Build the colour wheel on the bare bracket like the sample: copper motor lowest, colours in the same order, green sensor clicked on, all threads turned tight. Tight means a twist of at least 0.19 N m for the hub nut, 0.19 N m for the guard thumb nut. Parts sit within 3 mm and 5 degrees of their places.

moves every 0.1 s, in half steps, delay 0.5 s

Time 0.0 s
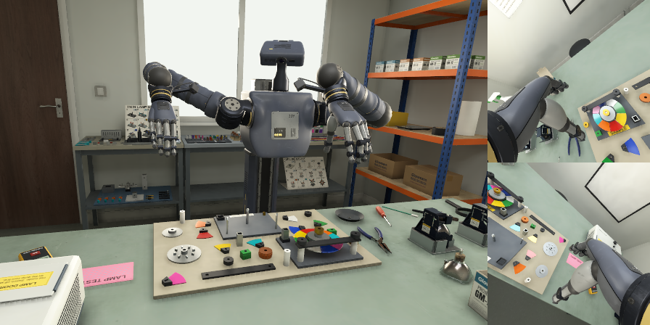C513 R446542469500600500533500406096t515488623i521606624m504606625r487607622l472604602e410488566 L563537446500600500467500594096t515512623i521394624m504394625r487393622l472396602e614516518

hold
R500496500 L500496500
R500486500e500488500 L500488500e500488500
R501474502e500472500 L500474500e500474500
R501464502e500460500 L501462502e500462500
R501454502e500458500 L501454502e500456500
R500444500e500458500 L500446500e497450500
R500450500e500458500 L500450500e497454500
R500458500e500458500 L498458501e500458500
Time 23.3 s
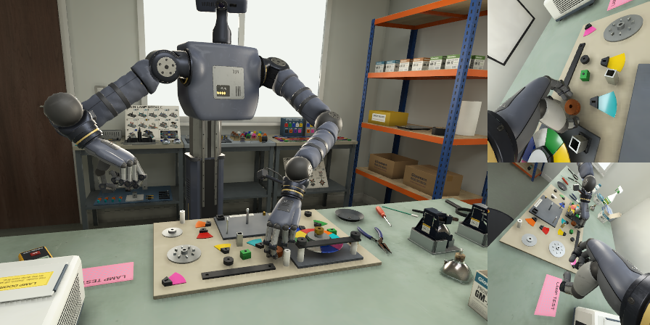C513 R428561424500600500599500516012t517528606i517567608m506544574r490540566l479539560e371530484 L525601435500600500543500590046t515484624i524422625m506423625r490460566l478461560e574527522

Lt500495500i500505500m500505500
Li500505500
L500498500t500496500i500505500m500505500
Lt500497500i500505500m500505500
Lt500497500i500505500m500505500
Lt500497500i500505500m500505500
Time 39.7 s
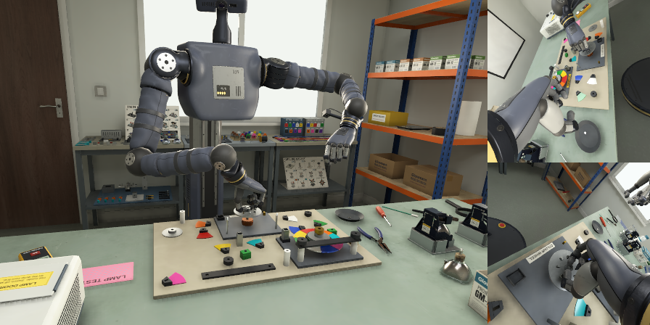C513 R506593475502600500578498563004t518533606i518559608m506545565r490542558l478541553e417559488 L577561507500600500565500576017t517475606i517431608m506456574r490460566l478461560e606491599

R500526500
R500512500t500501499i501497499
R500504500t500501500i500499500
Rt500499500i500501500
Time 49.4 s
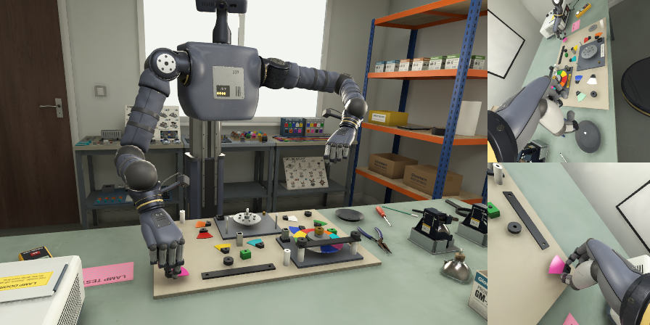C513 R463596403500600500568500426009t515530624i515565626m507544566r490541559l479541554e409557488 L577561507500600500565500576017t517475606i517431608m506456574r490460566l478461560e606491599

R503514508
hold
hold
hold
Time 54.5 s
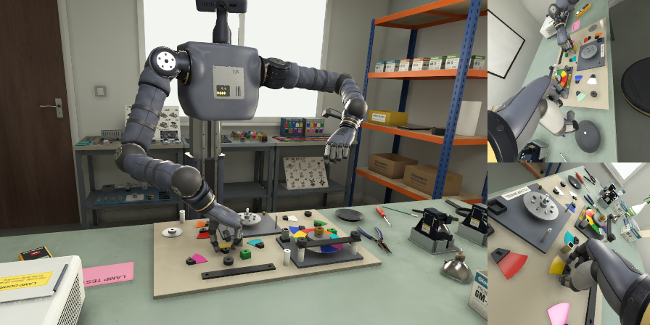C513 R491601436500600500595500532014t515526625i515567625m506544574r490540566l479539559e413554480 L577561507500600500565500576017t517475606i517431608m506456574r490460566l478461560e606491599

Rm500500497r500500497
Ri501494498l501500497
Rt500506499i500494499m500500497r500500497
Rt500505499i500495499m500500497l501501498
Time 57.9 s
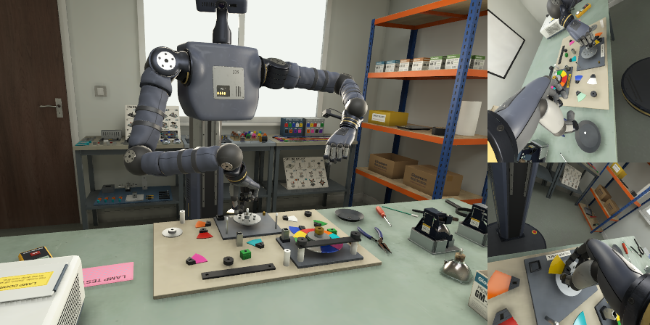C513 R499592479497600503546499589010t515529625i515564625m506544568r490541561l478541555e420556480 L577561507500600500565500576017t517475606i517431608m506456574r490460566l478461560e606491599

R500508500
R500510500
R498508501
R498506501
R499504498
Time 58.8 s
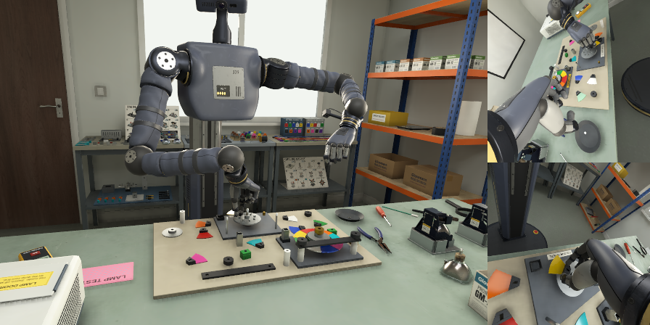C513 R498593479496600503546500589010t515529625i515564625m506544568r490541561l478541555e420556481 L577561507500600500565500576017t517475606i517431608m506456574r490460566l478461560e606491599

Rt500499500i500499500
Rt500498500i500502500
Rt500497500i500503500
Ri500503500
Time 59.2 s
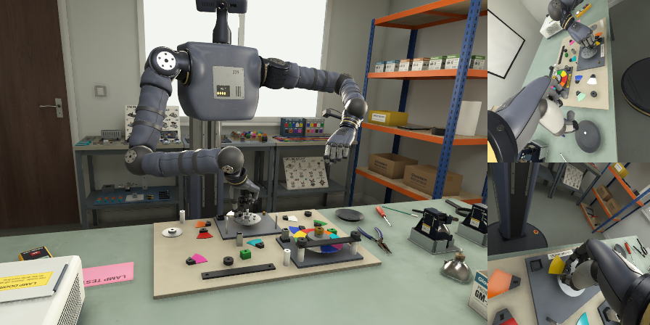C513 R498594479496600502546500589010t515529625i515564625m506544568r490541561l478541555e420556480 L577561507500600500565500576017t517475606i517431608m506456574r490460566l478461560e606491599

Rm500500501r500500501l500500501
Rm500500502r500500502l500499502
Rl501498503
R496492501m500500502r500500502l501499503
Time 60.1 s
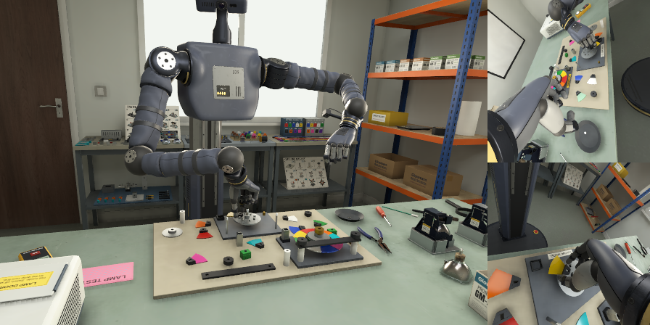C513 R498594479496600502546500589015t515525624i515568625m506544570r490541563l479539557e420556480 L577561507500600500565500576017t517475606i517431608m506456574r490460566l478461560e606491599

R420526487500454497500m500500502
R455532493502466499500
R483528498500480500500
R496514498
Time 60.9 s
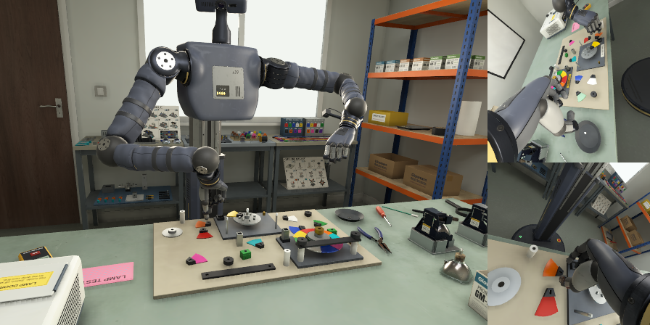C513 R474595475500600500507500600018t515524624i515570626m507543574r490541566l479539560e403548474 L577560507500600500565500576017t517475606i517431608m506456574r490460566l478461560e606491599

R502518499
R502522499
R500518500
R498512501
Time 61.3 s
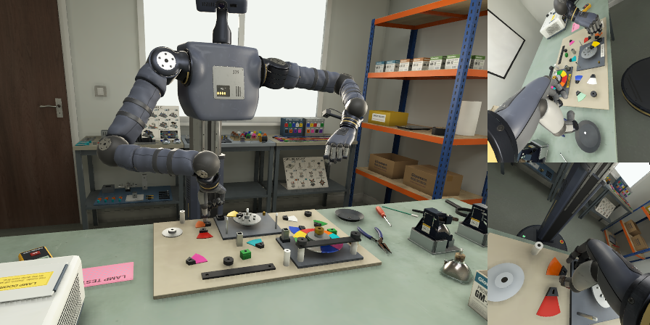C513 R473597474499600500504500600018t515524624i515570626m507543574r490541566l479539560e403548474 L577561507500600500565500576017t517475606i517431608m506456574r490460566l478461560e606491599

hold
hold
Rt500505500i500496500
Ri500495500
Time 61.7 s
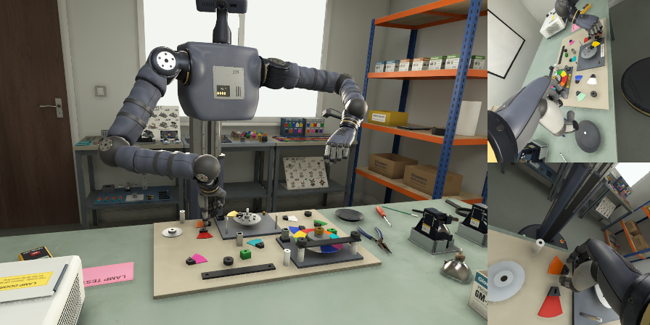C513 R473600474499600500504500600018t515524624i515570626m507543574r490541566l479539560e403548475 L577561507500600500565500576017t517475606i517431608m506456574r490460566l478461560e606491599

Rt500505500i500495500
Rt500505500i500494500
Rt500504500i500493500
Rt500502500i500495500
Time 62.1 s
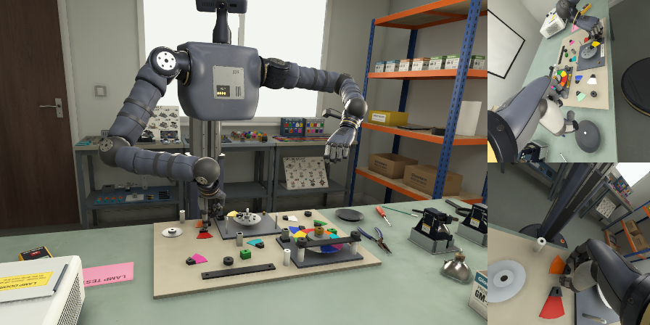C513 R473601474499600500504500600017t515525624i515570625m507543574r490541566l479539560e403548475 L577561507500600500565500576017t517475606i517431608m506456574r490460566l478461560e606491599

R500502497t501503499i501493498m500500499l500500499
Rt500505498i501492497m500500497r500500497l501500497
Rt500508498i501490497
Ri501493498m500500497r500500497
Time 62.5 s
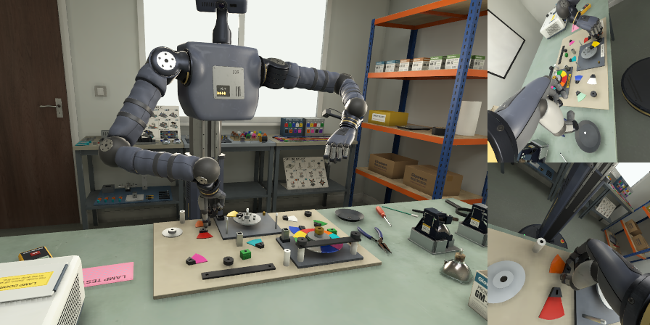C513 R473601475499600500504500600011t515530625i515567626m507543574r490541566l479539560e403548475 L577561507500600500565500576017t517475606i517431608m506456574r490460566l478461560e606491599

Rt501507499i501494499m500500497r500500497l500501498
Rt501506499m500500497r500501498
hold
hold
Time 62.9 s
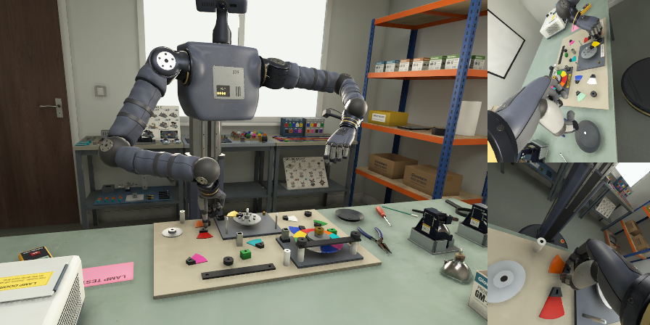C513 R473601474499600500504500600009t515530624i515565625m507544572r490541564l479539558e403548475 L577561507500600500565500576017t517475606i517431608m506456574r490460566l478461560e606491599

R500480500500512500500
R503456500500526500500
R510444503500548500500
R519444506500568500500
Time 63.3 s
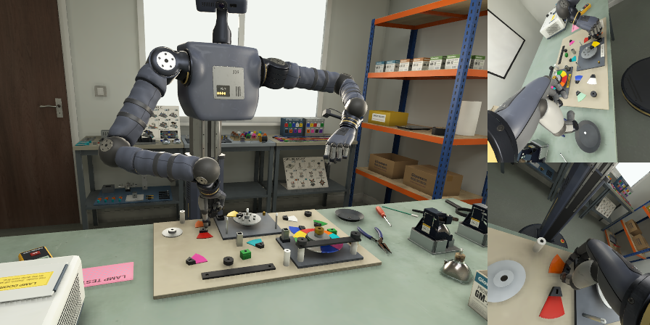C513 R473601474499600500504500600009t515530625i515565626m507544569r490541561l479540555e403548475 L577561507500600500565500576017t517475606i517431608m506456574r490460566l478461560e606491599

R528450507499578498500
R536462508499584498500e475514546
R543474511500586500500e486524555
R550482513500586500500e500528560
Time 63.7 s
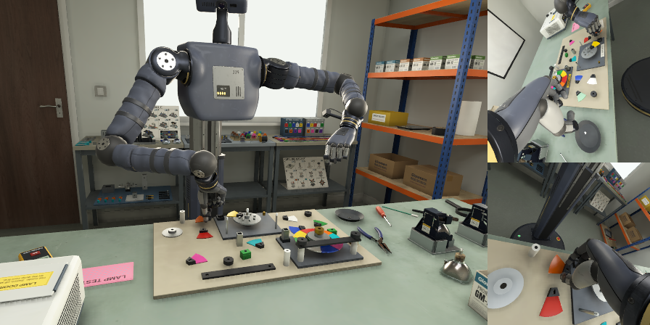C513 R474595474499600500518500598009t515530625i515565626m507544568r490541561l479540555e401548475 L577561507500600500565500576017t517475606i517431608m506456574r490460566l478461560e606491599

R560488513500586500500e519536566
R569494516500586500500t501508498i501493498r500500499l500500499e542546576
R580502518500586500500i501492498m500500499e567552587
R585506521497586500500r500500498e585550598
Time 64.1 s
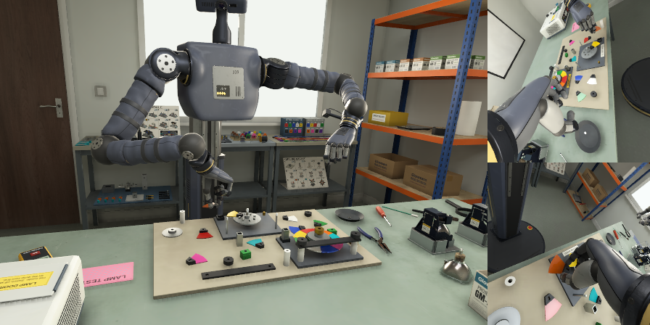C513 R482585476499600500576501566009t515530625i515565626m507544568r490541561l479540555e394550485 L577561507500600500565500576017t517475606i517431608m506456574r490460566l478461560e606491599

R573512518498582501500t500508498m500500498l500501499e581538599
R551518512498572501500e555520571
R526528508498546501500e516504525
R508534504499522498500e491498494
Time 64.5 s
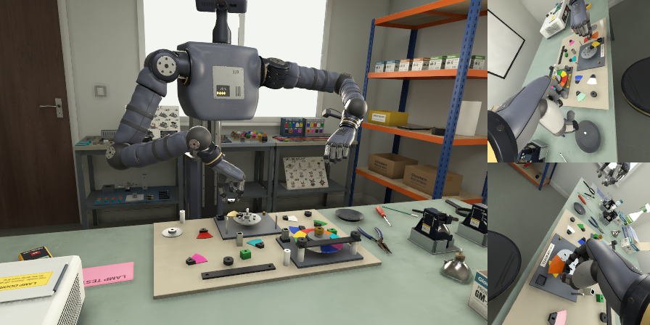C513 R494584479499600500599501515009t515530625i515565626m507544568r490541561l479540555e399557496 L577561507500600500565500576017t517475606i517431608m506456574r490460566l478461560e606491599

R499524498t501506499i501494499e487498490
Rm500500501r500500501e495498494
Rl501499501
hold
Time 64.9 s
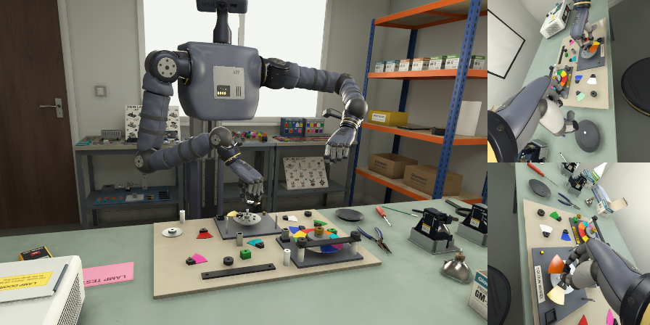C513 R508587482499600500590501457009t515530625i515564626m507544566r490541559l478541554e414564515 L578561508500600500565500576017t517475606i517431608m506456574r490460566l478461560e606491599

hold
R500504500503500500500
R499504498506502498500
R499504498508502497500
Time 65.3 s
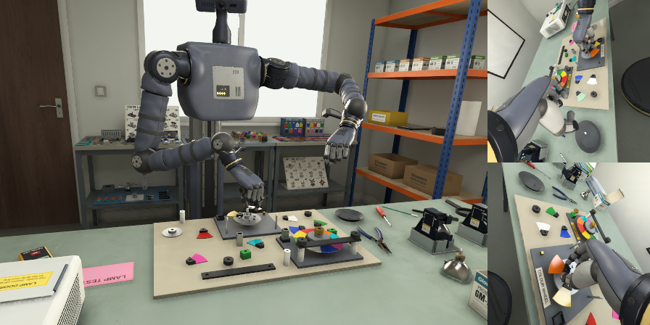C513 R508590482500600500589500454009t515530625i515565626m507544567r490541559l478541554e413564514 L577560507500600500565500576017t517475606i517431608m506456574r490460566l478461560e606491599

R500504500508502497500
hold
hold
hold
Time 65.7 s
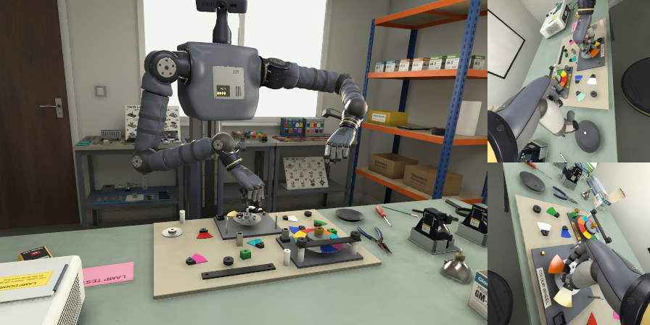C513 R508591482500600502589501454009t515530625i515565626m507544567r490541560l479540555e413564514 L577561507500600500565500576017t517475606i517431608m506456574r490460566l478461560e606491599

hold
R499500498
R499504498501500502500
R499508498
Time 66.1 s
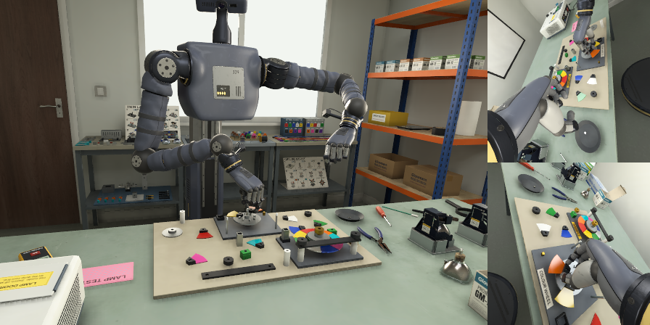C513 R508592482502600506588501453009t515530625i515565626m507544567r490541560l479540555e412564514 L577561507500600500565500576017t517475606i517431608m506456574r490460566l478461560e606491599

R500508500
R500508500
R500508500
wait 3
Rt500503499i500497499
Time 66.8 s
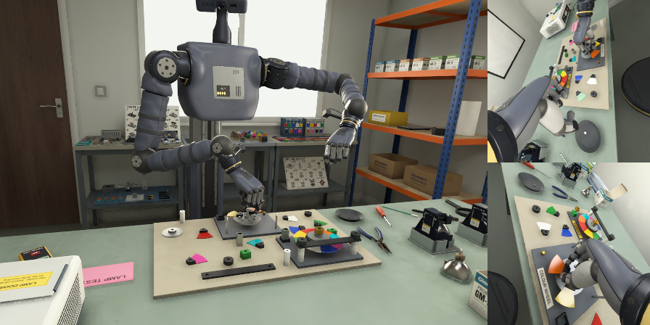C513 R508593482501600506588502453009t515530625i515565626m507544567r490541560l479540555e412564514 L577561507500600500565500576017t517475606i517431608m506456574r490460566l478461560e606491599

Rt501500500i500499500
Rt500498500i500502500
Rt500497500i500503500
hold
Ri500501500m500500501r500500501l500500501
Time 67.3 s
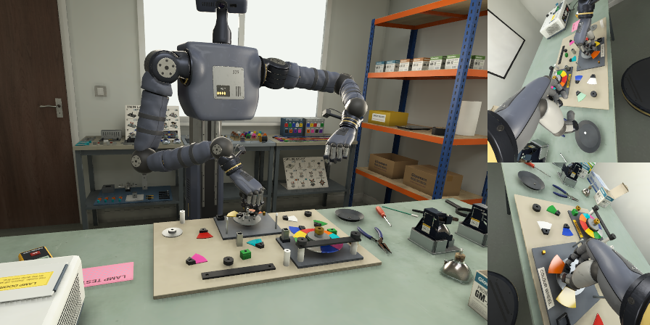C513 R508594482501600506588502453009t515530625i515565626m507544567r490541560l479540555e412564514 L577561507500600500565500576017t517475606i517431608m506456574r490460566l478461560e606491599

Ri500499500m500500502r500500502l500500502
Rr500499504l500499503
R499488498500492500500t500497499i500502499m500500502r500499504
R498466497498482501500m499500502l500499502
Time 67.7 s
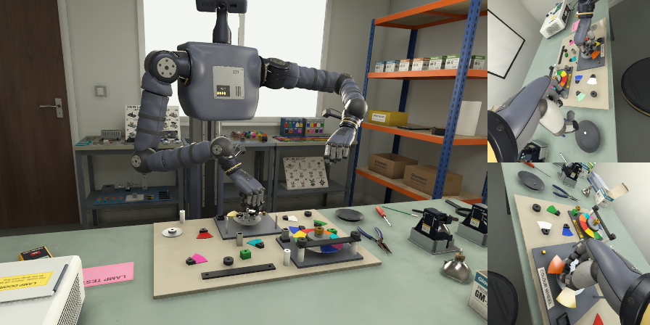C513 R508594482501600506588502453013t515528625i515567626m507544567r490541560l479540555e412564514 L577561507500600500565500576017t517475606i517431608m506456574r490460566l478461560e606491599

R490454483498462501500t500497500m499500502r500500502l500500502
R477454462500436500500m500500502
R462466439500418500500m500500502
R450480420500412500500m500500502e465440372
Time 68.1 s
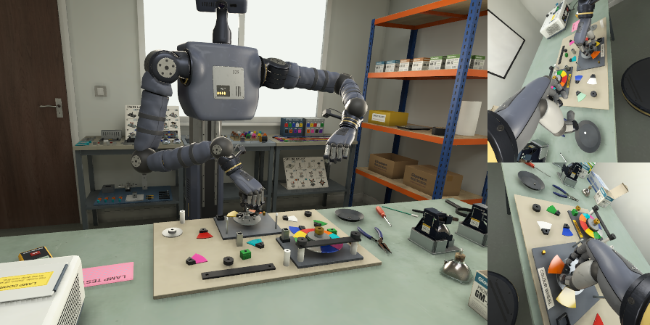C513 R508593482501600506589502455014t515527625i515567626m507544569r490540564l479539557e412564513 L577561507500600500565500576017t517475606i517431608m506456574r490460566l478461560e606491599

R448490414502410499500m500500502e479440391
R450494420500410497500m500500502e499446408
R453496423500410497500e518452420
R455498426500408497500e535456429
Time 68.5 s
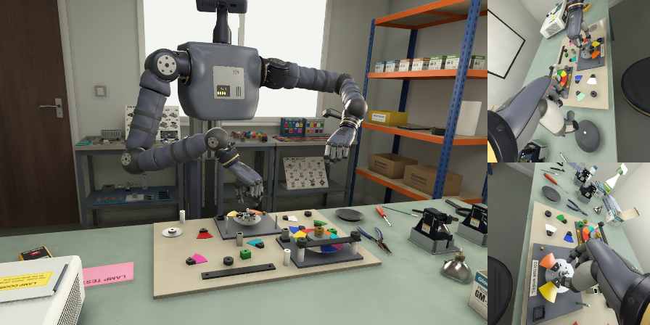C513 R503584474498600504600503497018t515524625i515570625m506544572r490540566l478539559e407558491 L577561507500600500565500576017t517475606i517431608m506456574r490460566l478461560e606491599

R456498428500408497500
R458500429499408498500
R458500429499408498500e544440432
R456500428500410500500e538420427
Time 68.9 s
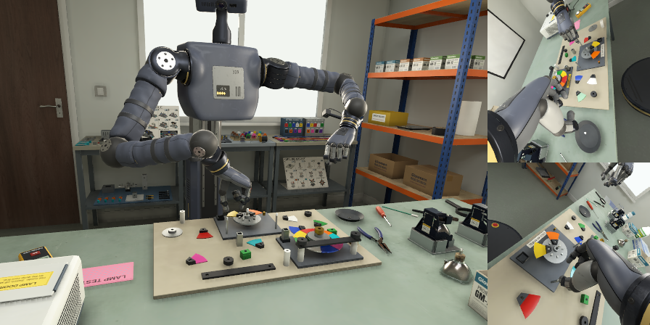C513 R492583457497600502580502560018t515523625i515570625m506543574r490540566l478539559e406546470 L577561507500600500565500576017t517475606i517431608m506456574r490460566l478461560e606491599

R454506425500410500500e540414433
R455516429502408499500e542418446
R462530439502412499500e549436461
R469546451502416499500e546458478
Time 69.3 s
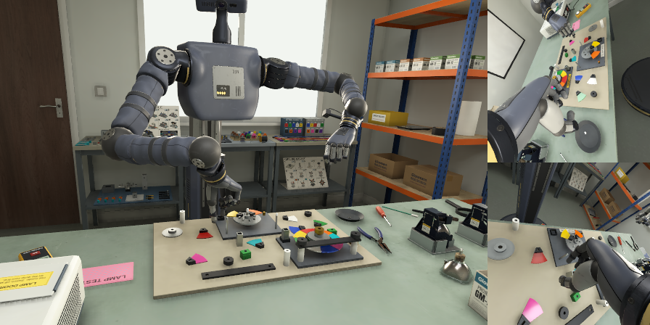C513 R483582441498600500524500597018t515523625i515570625m506543574r490540566l478539559e416535456 L577561507500600500565500576017t517475606i517431608m506456574r490460566l478461560e606491599

R479556468499430498500e540484490
R488554484499452498500
R496540495500474500500
R500520500500490500500
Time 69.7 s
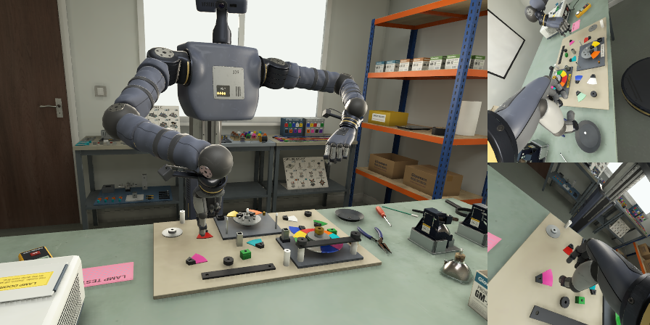C513 R473586426499600500458500591018t515523625i515570625m506543574r490540566l478539559e425519444 L577561507500600500565500576017t517475606i517431608m506456574r490460566l478461560e606491599

hold
hold
R500512503
R500524503
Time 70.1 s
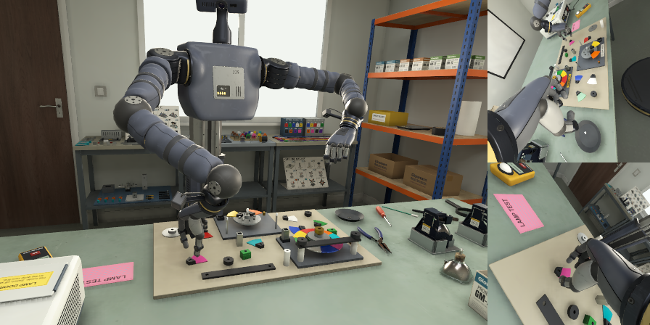C513 R470596421500600500428500570018t515523625i515570625m506543574r490540566l478539559e430517444 L577561507500600500565500576017t517475606i517431608m506456574r490460566l478461560e606491599

R501524502
R500516500500498500500
R500508500
hold
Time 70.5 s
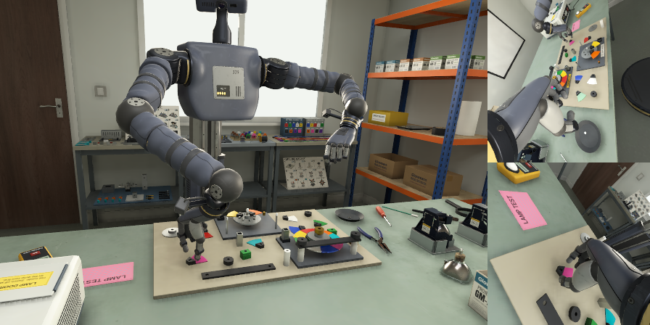C513 R471597421500600500427500568018t515523625i515570625m506543574r490540566l478539559e432518444 L577561507500600500565500576017t517475606i517431608m506456574r490460566l478461560e606491599

hold
Rt500505500i500497501
Rt500506500i500496500
Ri500495500
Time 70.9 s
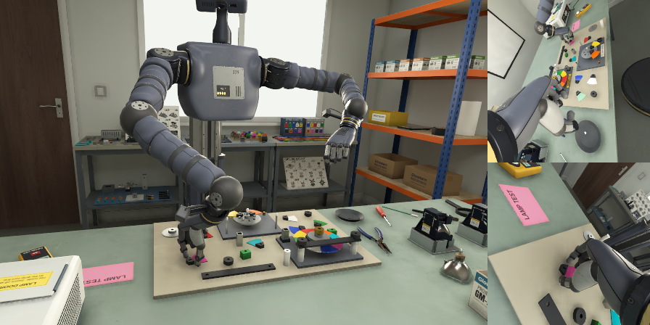C513 R471601421500600500426500568018t515524625i515570625m506543574r490540566l478539559e434520445 L577561507500600500565500576017t517475606i517431608m506456574r490460566l478461560e606491599

Rt500505500i500493500
Rt500505500
Rt500506500i501493500
Rt500503499i501494499
Rt500506498i501491497m500500498r500500498l501500499
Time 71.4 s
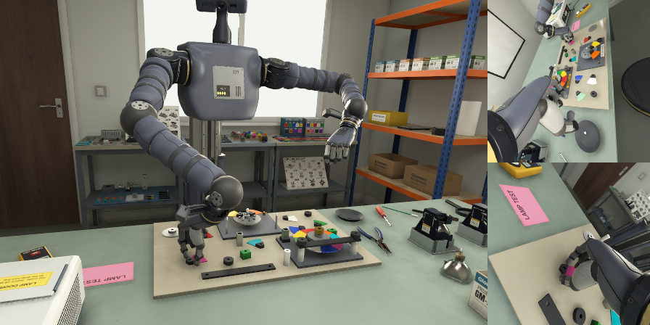C513 R471601421500600500426500568013t515528625i515569626m506543574r490540566l478539559e434520445 L577561507500600500565500576017t517475606i517431608m506456574r490460566l478461560e606491599

Rm500500497r500500497l501500497
Rt500508498i501489497
Rm500500497r500500497
Rm500500497r500500497l500500498
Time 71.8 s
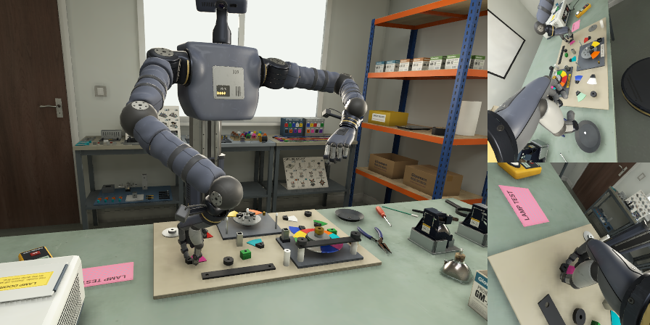C513 R470601421499600500426500568010t515531625i515567627m506543574r490540566l478539559e434520445 L577560507500600500565500576017t517475606i517431608m506456574r490460566l478461560e606491599

Rm500500497
hold
Rm500500497r499501499l500501499
R502500499500502500500
R503480500500506500500
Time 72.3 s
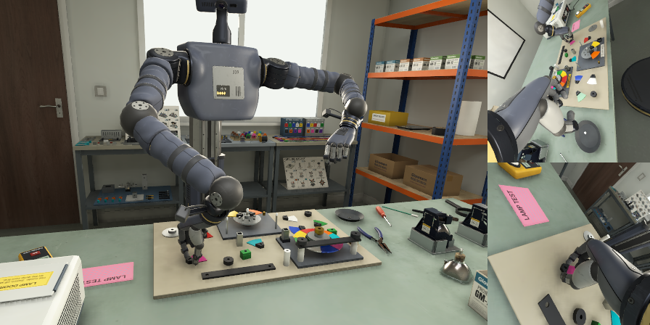C513 R470601421500600500426500568008t515531625i515566626m506544571r491540563l479539556e434520445 L577560507500600500565500576017t517475606i517431608m506456574r490460566l478461560e606491599

R506454508500514500500t501507499i501492499r500501499l500501499
R521436529500534500500t501506499m500500501r500501500
R542434553500554500500l501500500
R560454575500564500500m500500502e478502501
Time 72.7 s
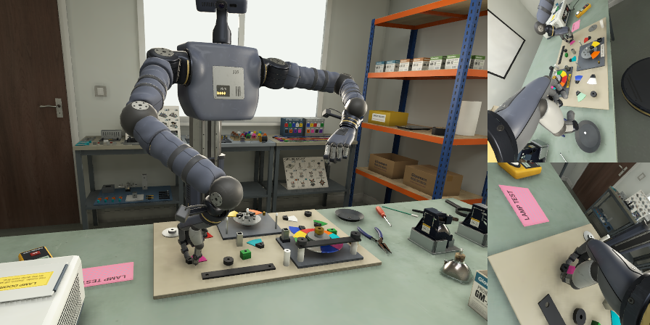C513 R470601421499600500426500568008t515531625i515566626m507544567r490540560l479540555e434520445 L577560507500600500565500576017t517475606i517431608m506456574r490460566l478461560e606491599

R571478589500566500500e485514506
R577494597500568500500e488526514
R578500599500570500500e488530517
R578502599502566499500t500508498i501492498
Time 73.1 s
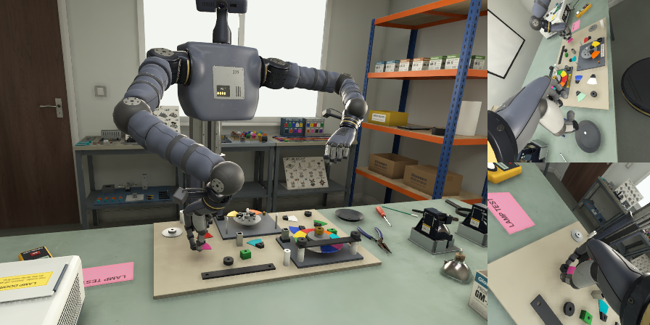C513 R476589427500600500445500584009t515531625i515565626m507544567r490542560l478541554e429518444 L577560507500600500565500576017t517475606i517431608m506456574r490460566l478461560e606491599

R578502599502560499500i501491498m500501499
R575506594502552499500
R568510584500542497500t501508498r500500499
R548516559500534497500
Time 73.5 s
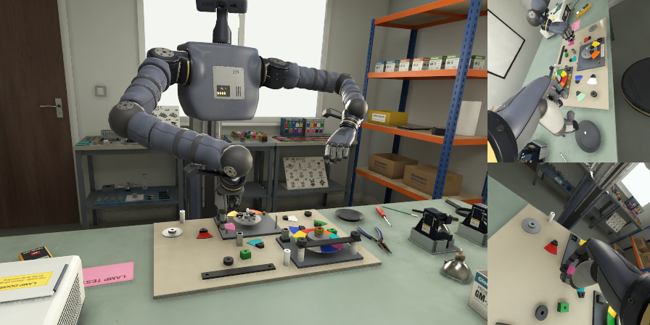C513 R490587445499600499486501599009t515531625i515565626m507543568r490542560l479540554e426520445 L577560507500600500565500576017t517475606i517431608m506456574r490460566l478461560e606491599

R528522534499526498500
R511516514500514500500
Rt501507498i501493498
R500502500500502497500
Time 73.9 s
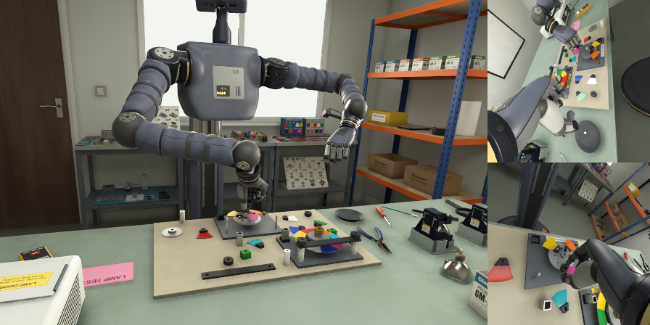C513 R507588467498600500531500595009t515531625i515565626m507544567r490542560l479540554e427529450 L577561507500600500565500576017t517475606i517431608m506456574r490460566l478461560e606491599

Rm500500501r500500501
Rl500500501
hold
R500502500499498498500
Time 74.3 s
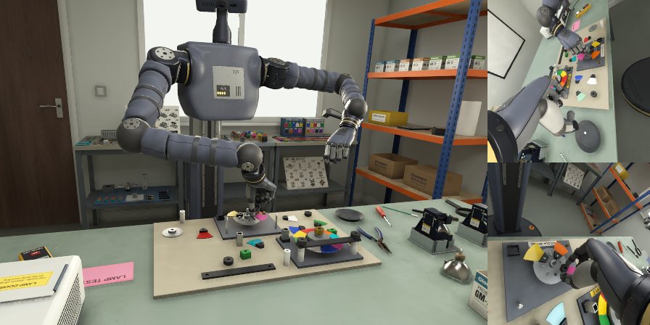C513 R511590472498600500542500591009t515531625i515565626m507544567r490541559l479540554e427532452 L577560507500600500565500576017t517475606i517431608m506456574r490460566l478461560e606491599

R500504500
R498504501500498497500
R498504501499498496500
hold
hold
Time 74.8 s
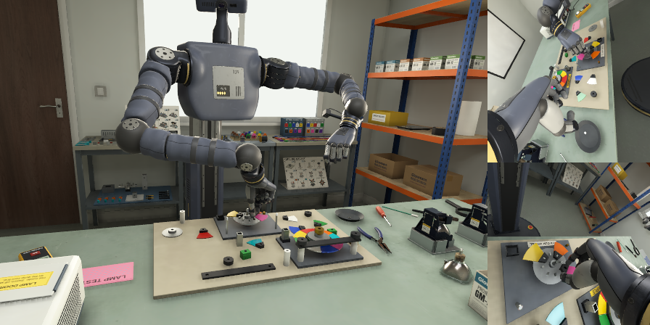C513 R511591472500600500543500590009t515531625i515565626m507544567r490541560l479540555e427532452 L577561507500600500565500576017t517475606i517431608m506456574r490460566l478461560e606491599

hold
R500500500502500499500
R500500500502502496500
R500502500
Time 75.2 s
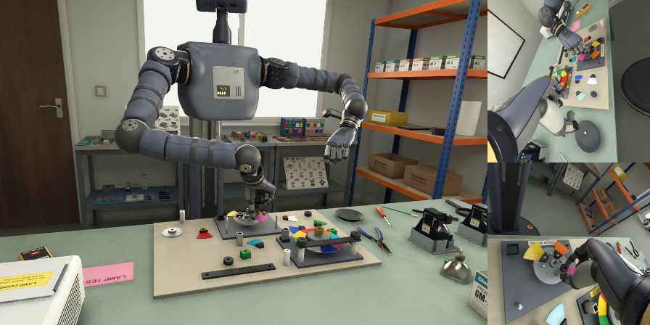C513 R511592472502600500541499591009t515531625i515565626m507544567r490541560l479540555e426532453 L577561507500600500565500576017t517475606i517431608m506456574r490460566l478461560e606491599

R500506500
R500510500
R500510500e499498498
R500506503
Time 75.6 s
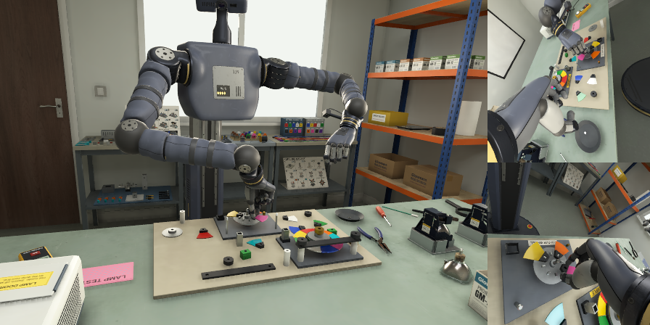C513 R511592472503600500541499591009t515531625i515565626m507544567r490541560l479540555e426532453 L577561507500600500565500576017t517475606i517431608m506456574r490460566l478461560e606491599

R500502500
R500500500
hold
hold
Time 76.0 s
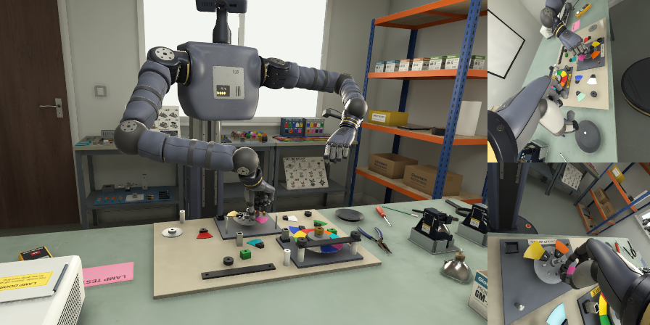C513 R511593472504600500542498591009t515531625i515565626m507544567r490541560l479540555e425533453 L577561507500600500565500576017t517475606i517431608m506456574r490460566l478461560e606491599

Rt500503499i500496499
Rt500499500i500499500
Rt500499500i500502500
Rt500498500i500503500
Rt500498500
hold
